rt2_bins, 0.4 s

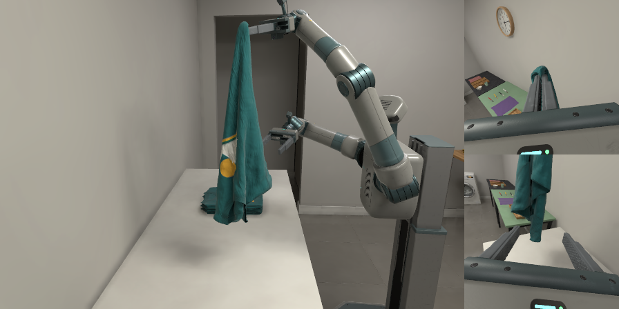R 560 22 443, 44 85 -28, 89 -46 0, 99. L 632 282 918, 67 72 -18, 73 -68 0, 4. Base. Camera 519 1470 819, 14 -95 -27, -99 -14 -1

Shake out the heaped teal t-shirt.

0 128 129 129 130 129 130 58 128 129 128 129 128 132 255 128 128 128
